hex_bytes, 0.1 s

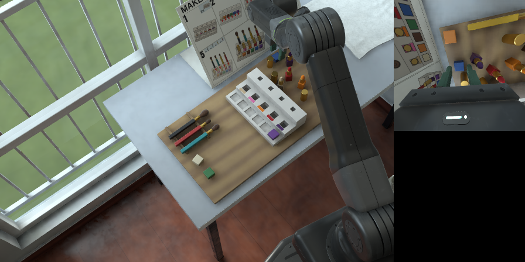R 148 1205 931, 0 100 0, 52 0 -85, 36. Base. Camera 1251, -9 88 47, 99 10 0

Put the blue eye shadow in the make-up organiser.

7F6800842800800800AC5800800800
